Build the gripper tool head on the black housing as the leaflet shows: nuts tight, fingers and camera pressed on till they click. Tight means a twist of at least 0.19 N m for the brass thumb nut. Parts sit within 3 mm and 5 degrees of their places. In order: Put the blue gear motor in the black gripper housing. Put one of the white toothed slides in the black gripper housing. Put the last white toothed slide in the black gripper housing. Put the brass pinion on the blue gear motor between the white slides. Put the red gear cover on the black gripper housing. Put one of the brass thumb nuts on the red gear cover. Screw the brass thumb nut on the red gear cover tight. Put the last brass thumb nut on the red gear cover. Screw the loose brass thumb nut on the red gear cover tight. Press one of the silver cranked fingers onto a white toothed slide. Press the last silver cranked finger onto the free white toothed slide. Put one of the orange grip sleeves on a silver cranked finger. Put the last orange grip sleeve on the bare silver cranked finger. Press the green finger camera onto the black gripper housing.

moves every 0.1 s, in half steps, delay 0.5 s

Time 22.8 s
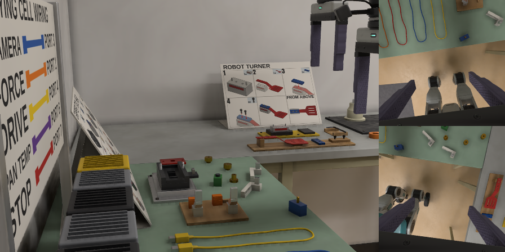C512 R593523562500600500483500599128e651474606 L591539465500600500483500599128e609497397

hold
B504500500
B515500499
B529500498
B541500497
B551500496
B557500496
B559500496
B557499496
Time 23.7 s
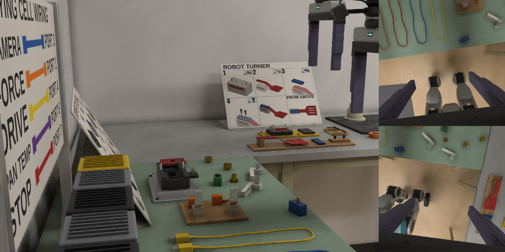C512 R590523561499600500483500599128e648474606 L588539465499600500483500599128e607497396

B552499496
B543500496
B532500497
B518500499
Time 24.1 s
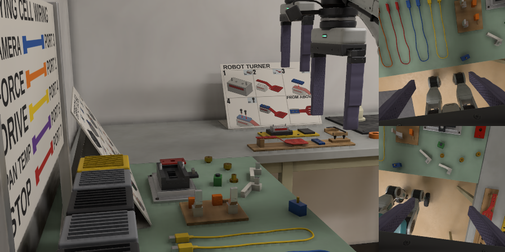C512 R567523558500600500484500599128e628474603 L564539462500600500484500599128e585497394

B505500497
B499500487
B499500476
B500500474
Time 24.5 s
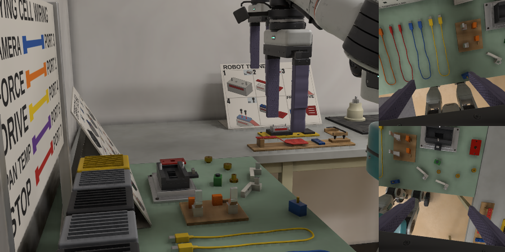C512 R546523556500600500486500599128e607474599 L542540460500600500485500599128e561497391

B500500485
hold
hold
hold
